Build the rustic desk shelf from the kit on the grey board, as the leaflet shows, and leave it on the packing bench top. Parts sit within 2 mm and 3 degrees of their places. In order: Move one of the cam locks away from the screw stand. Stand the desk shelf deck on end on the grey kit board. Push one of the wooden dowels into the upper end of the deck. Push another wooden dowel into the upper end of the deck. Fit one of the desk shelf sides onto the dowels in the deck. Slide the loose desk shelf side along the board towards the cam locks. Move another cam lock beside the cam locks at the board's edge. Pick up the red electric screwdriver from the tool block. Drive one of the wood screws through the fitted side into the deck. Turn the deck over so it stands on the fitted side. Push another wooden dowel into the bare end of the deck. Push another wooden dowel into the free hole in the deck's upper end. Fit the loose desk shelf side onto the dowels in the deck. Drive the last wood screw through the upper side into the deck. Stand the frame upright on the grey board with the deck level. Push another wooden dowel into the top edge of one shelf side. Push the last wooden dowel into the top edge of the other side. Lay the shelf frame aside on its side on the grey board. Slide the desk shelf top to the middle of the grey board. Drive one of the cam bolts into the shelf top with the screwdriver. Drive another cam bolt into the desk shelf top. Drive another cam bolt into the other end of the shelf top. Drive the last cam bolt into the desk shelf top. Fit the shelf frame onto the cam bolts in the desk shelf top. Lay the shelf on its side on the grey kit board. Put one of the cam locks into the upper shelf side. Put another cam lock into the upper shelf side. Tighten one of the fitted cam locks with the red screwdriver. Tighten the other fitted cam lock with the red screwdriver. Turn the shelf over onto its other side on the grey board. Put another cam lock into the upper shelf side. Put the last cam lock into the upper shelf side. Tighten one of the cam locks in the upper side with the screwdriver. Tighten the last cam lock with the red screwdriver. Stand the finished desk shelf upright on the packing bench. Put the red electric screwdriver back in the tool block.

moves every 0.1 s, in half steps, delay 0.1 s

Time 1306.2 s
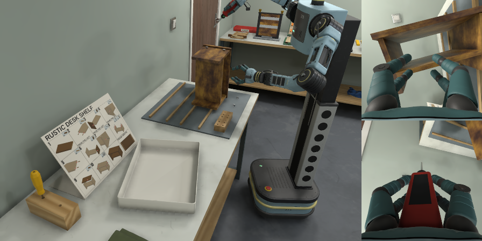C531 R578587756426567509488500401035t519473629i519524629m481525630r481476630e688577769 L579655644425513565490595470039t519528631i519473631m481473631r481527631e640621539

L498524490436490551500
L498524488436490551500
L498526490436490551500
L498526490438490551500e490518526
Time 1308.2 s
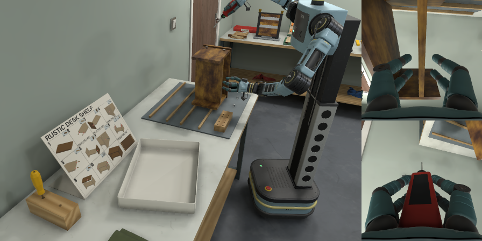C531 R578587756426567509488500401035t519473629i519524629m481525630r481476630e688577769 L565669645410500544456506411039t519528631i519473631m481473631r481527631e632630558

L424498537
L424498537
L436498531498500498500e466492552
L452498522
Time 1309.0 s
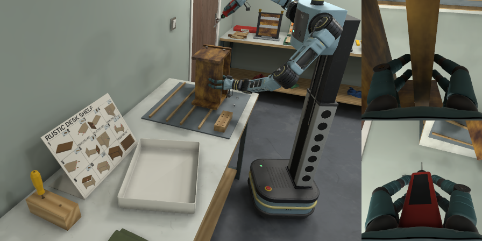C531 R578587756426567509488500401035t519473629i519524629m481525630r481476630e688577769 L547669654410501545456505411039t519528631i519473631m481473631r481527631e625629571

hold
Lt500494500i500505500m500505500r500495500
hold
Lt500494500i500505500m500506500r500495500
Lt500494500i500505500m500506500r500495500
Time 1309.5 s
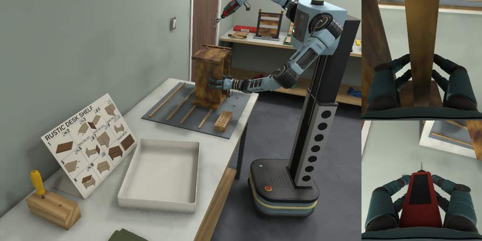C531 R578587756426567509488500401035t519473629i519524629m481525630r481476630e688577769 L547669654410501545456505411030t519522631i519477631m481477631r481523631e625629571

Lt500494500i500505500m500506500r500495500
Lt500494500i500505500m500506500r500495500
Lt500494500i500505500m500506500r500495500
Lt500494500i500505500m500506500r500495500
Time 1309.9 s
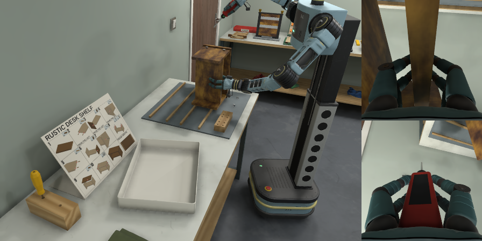C531 R578587756426567509488500401035t519473629i519524629m481525630r481476630e688577769 L547669654410501545456505411017t519515631i519482631m481484631r481518631e625629571

Lt500499500i500505500m500506500r500495500
Li500503500m500500499r500495500
Lt500491496i500510496m500512495r500490496
Lt500476488i500530483m500532482r500470483
Lt500466478i500544465m500545464r500457465
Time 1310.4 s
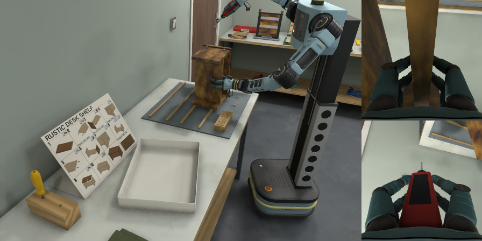C531 R578587756426567509488500401035t519473629i519524629m481525630r481476630e688577769 L547669654410501544456505411011t519513631i519486631m481486631r481513631e625629571

Lt500464475i500547459m500548457r500454459
Lr500455460
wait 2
R512492474502494494500
R522488450502486486500
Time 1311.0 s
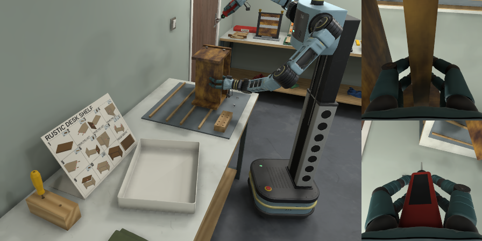C531 R578587755427567509488500401035t519473629i519524629m481525630r481476630e688577769 L547669654410501545456505411009t519512631i519487631m481487631r481512630e625629571

R531484418502478476500
R537482398504474468500
R541480386504470464500
R543480382504468464500
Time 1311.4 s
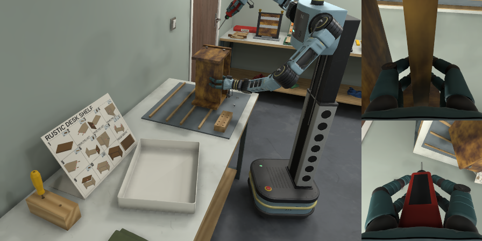C531 R583585740438578501502503400035t519473629i519524629m481525630r481476630e680575770 L547669654410501545456505411009t519512631i519487631m481487631r481512630e625629571

R543480380504468464500
R539482380504468464500
R517482376504470464500
R487486376504476464500e350460463
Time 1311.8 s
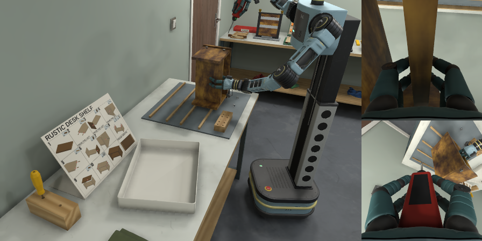C531 R589583720456589493521503402035t519473629i519524629m481525630r481476630e662571769 L547669654410501544456505411009t519512631i519487631m481487631r481512630e625629571

R447490386506484470500
R417494401506492476500
R397498415506498484500
R387500421506502488500
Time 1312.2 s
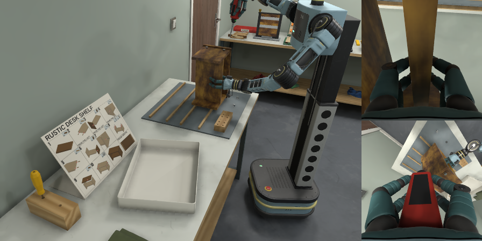C531 R578582703472596493528502404035t519473629i519524629m481525630r481476630e637564759 L547669654410501545456505411009t519512631i519487631m481487631r481512630e625629571

R385502425506504490500
R383502425506504490500e403472393
R383502427506504490500
R383500427506504490500
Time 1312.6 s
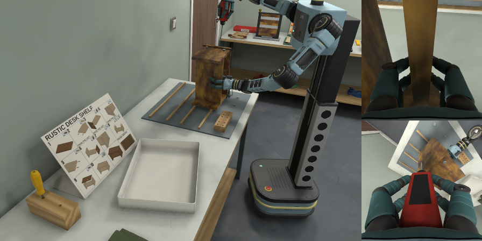C531 R557583691479598497526503403035t519473629i519524629m481525630r481476630e619560741 L547669654410501545456505411009t519512631i519487631m481487631r481512630e625629571

R391502431506504492500 Lt499466477
R401504437506504494500
R430518455504504496500
R458528474
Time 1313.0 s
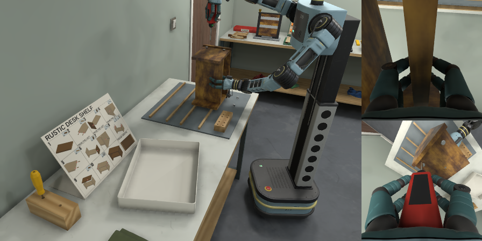C531 R540584680486599501524504403035t519473629i519524629m481525630r481476630e609557718 L547669654411501545455505411009t518512631i519487631m481487631r481512630e625629571

R482526490
hold
hold
hold
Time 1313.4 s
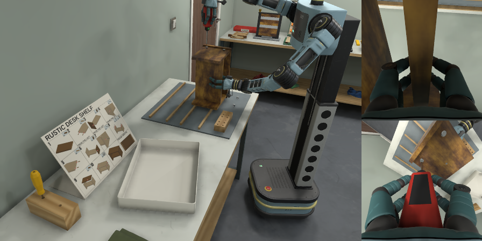C531 R537588679486599501524505403035t519473629i519524629m481525630r481476630e608558715 L547669654410501545456505411009t518512631i519487631m481487631r481512630e625629571

R504498500
hold
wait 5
R506496502
hold
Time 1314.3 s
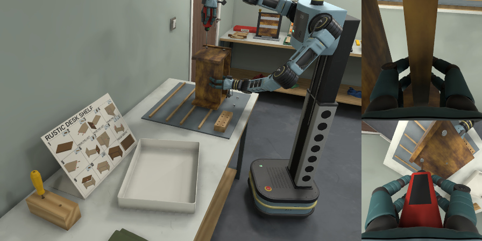C531 R537588679485599501524504403035t519473629i519524629m481525630r481476630e608558716 L547669654410501545456505411009t518512631i519487631m481487631r481512630e625629571

hold
hold
hold
R506502496502500500500
R506506496
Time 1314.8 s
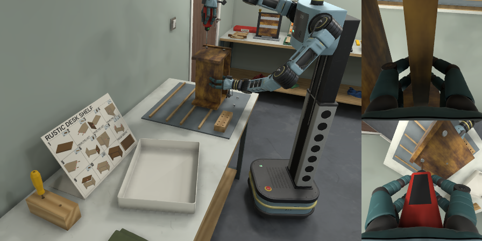C531 R537588679485599501524505403035t519473629i519524629m481525630r481476630e608558716 L547669654410501545456505411009t518512631i519487631m481487631r481512630e625629571

R506510496502498500500
R504510498
R504510500
R504508500
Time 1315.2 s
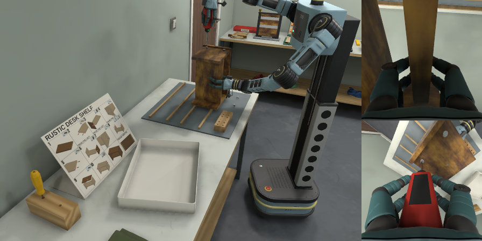C531 R537590679485599502524505403035t519473629i519524629m481525630r481476630e608560717 L547669654410501545456505411009t518512631i519487631m481487631r481512630e625629571

R506510500
R506512500
R506514500
R504518502
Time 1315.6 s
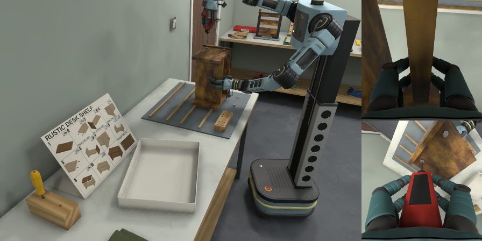C531 R538591679485599502524505403035t519473629i519524629m481525630r481476630e608560718 L547669654410501545456505411009t518512631i519487631m481487631r481512630e625629571

R502518502
hold
Ri500456472m500455472
hold
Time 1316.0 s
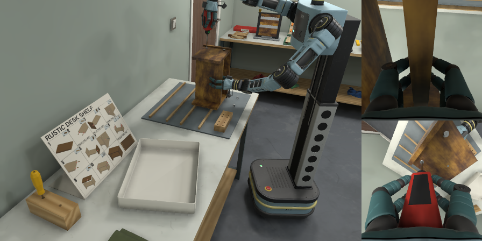C531 R538593679485599502525505403035t519473629i519524629m481525630r481476630e608561718 L547669654410501545456505411009t518512631i519487631m481487631r481512630e625629571

hold
hold
hold
Lt501466478i500546458r500455459
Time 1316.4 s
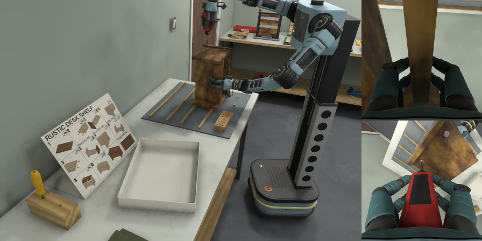C531 R538594679486599501524505403035t519473629i519524629m481525630r481476630e608562718 L547669654410501545456505411009t518512631i519487631m481487631r481512630e625629571

R504500500
R504504500
R504506500
R504508500
hold
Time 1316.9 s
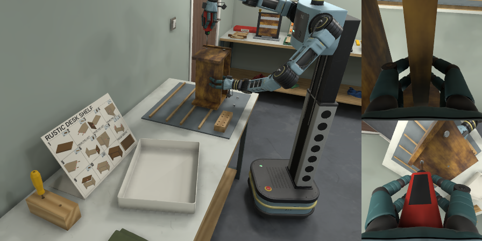C531 R538594679485599501524505403035t519473629i519524629m481525630r481476630e608562719 L547669654410501545456505411009t519512631i519487631m481487631r481512630e625629571

R502508502
hold
hold
R502510502
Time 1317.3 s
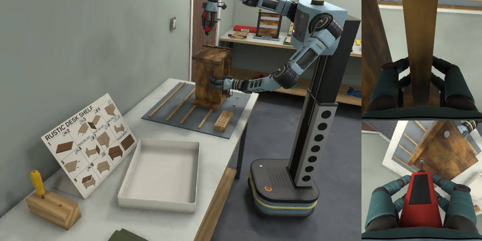C531 R538594679485599501525505403035t519473629i519524629m481525630r481476630e608562719 L547669654410501545456505411009t519512631i519487631m481487631r481512630e625629571

hold
hold
R502508500
hold
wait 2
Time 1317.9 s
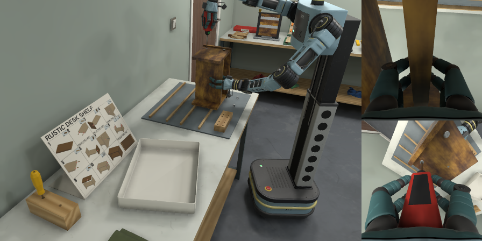C531 R538594679485599501525505403035t519473629i519524629m481525630r481476630e608562719 L547669654410501545456505411009t519512631i519487631m481487631r481512630e625629571

hold
R502510502
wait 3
R500508500
hold
hold
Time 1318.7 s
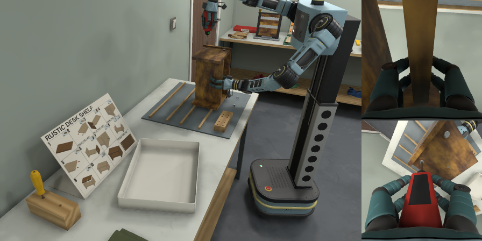C531 R538594679485599501525505403035t519473629i519524629m481525630r481476630e608562718 L547669654410501545456505411009t519512631i519487631m481487631r481512630e625629571

hold
R502508502
hold
R502510502
hold
Lt499467479
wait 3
R502488500
R508468498
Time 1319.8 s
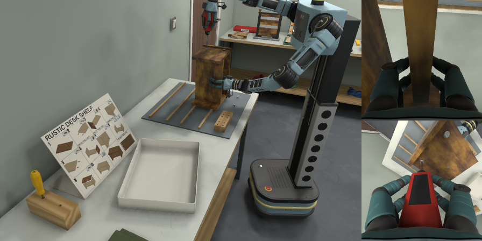C531 R538594679485599501525505403035t519473629i519524629m481525630r481476630e608562718 L547669654410501545456505411009t519512631i519487631m481487631r481512630e625629571

R532456486
R562454471
R586464459
R596470453e514484528
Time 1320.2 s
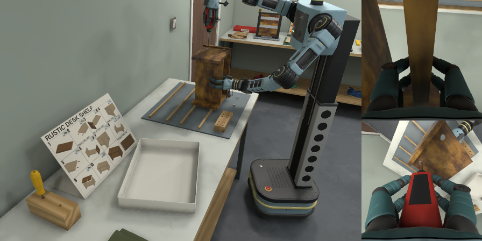C531 R543588676485599502524505403035t519473629i519524629m481525630r481476630e609560721 L547669654410501545456505411009t519512631i519487631m481487631r481512630e625629570

R598478451e516476526
R594484455e518468522
R574502467e514476518
R546518482e510490514
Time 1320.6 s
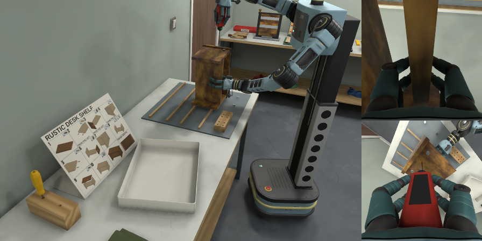C531 R559585669484599502524506403035t519473629i519524629m481525630r481476630e612555725 L547669654410501544456505411009t519512631i519487631m481487631r481512630e625629571

R522520492e504500508
R508512498498502498500
hold
R504498500
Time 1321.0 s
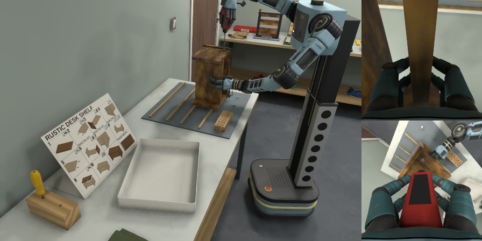C531 R562588667485599502524505403035t519473629i519524629m481525630r481476630e612555726 L547669654410501544456505411009t519512631i519487631m481487631r481512630e625629570

hold
hold
R504502498
R504508496500498500500
R506510496
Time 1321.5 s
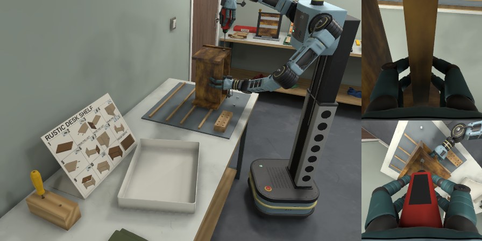C531 R562588667486599501524505403035t519473629i519524629m481525630r481476630e612555726 L547669654410501544456505411009t519512631i519487631m481487631r481512630e625629571

R506510498
R504508500
R504510500
R504510500
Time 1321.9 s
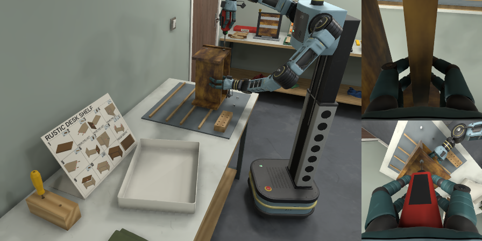C531 R562591667486599501524505403035t519473629i519524629m481525630r481476630e612557727 L547669654410501544456505411009t519512631i519487631m481487631r481512630e625629571

R504510500
R504512500
R504514500
hold
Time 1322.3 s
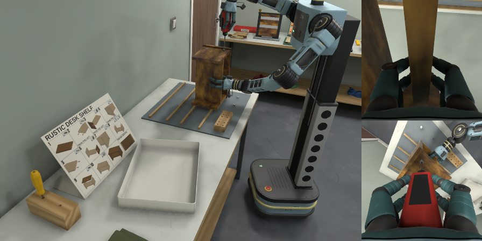C531 R563592667485599501524505403035t519473629i519524629m481525630r481476630e612557727 L547669654410501544456505411009t519512631i519487631m481487631r481512630e625629571

hold
hold
hold
Lm500547457r500455458
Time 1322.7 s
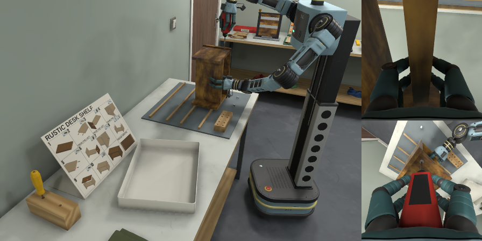C531 R562593667486599502525505403035t519473629i519524629m481525630r481476630e612558727 L547669654410501544456505411009t519512631i519487631m481487631r481512630e625629571

R504502500
R504502500
R504506500
hold
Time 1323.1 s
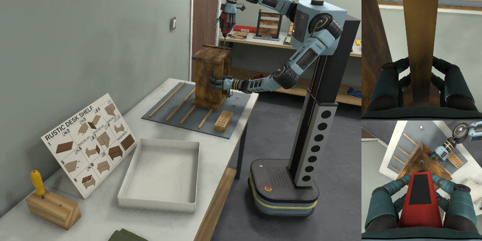C531 R563594667485599502524505403035t519473629i519524629m481525630r481476630e612558728 L547669654410501544456505411009t519512631i519487631m481487631r481512630e625629571

R502508500
hold
hold
hold
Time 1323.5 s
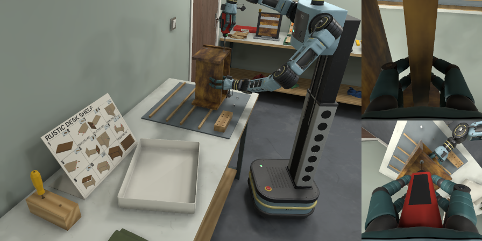C531 R563594667485599502525505403035t519473629i519524629m481525630r481476630e612558727 L547669654410501544456505411009t519512631i519487631m481487631r481512630e625629571

R502510502
hold
R502508502
hold
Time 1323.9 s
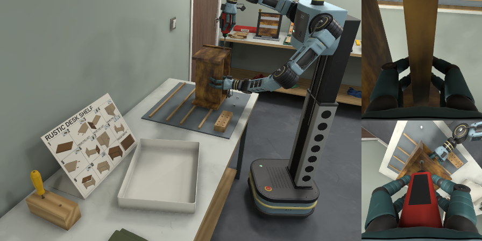C531 R563594667485599501525505403035t518473629i519524629m481525630r481476630e612558728 L547669654410501544456505411009t519512631i519487631m481487631r481512630e625629571

hold
R502508500
hold
Lt500467480i500546457
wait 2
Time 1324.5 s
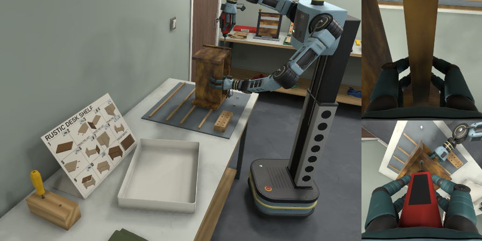C531 R563594667485599502525505403035t518473629i519524629m481525630r481476630e612558728 L547669654410501544456505411009t519512631i519487630m481487631r481512630e625629571

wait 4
R502510500
hold
hold
hold
R502484504
R504464514500504502500
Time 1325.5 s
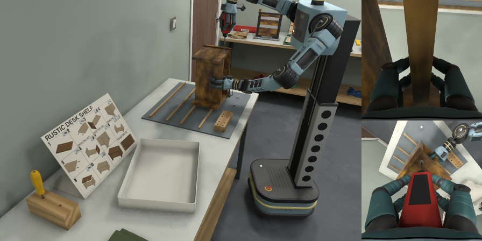C531 R563593667485599502525505403035t518473629i519524629m481525630r481476630e612558727 L547669654410501544456505411009t519512631i519487630m481487631r481512630e625629571

R510460548498508512500
R519468586496512522500
R525484616496516530500
R527492628494516532500e579518615
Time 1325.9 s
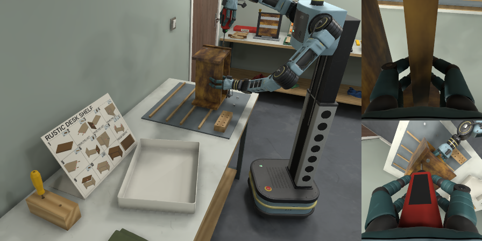C531 R564588678475597501519506402035t519473629i519524629m481525630r481476630e618558739 L547669654410501544456505411009t519512631i519487630m481487631r481512630e625629570

R525498628496516532500e591522611
R525498626496516532500
R525498624496516532500
R525498624496516532500
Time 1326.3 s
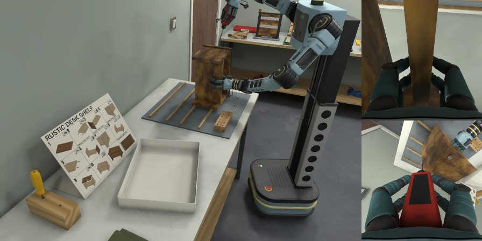C531 R567588700457590501509506401035t519473629i519524629m481525630r481476630e635563757 L547669654410501544456505411009t519512631i519487630m481487631r481512630e625629570

R525500624496516530500
R525498624498516528500 L504496500
R525498624498514526500 L504484500
R525498624498514526500 L502468498
